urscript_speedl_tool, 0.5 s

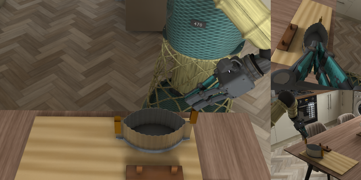R 165 537 527, -71 70 0, 1 0 100, 3. Camera 710, 1 69 72, 100 -2 0

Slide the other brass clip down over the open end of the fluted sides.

speedl(in_tool([-0.018, 0.000, 0.018, 0.00, 0.00, 0.00]), a=5)
rq_move(255)
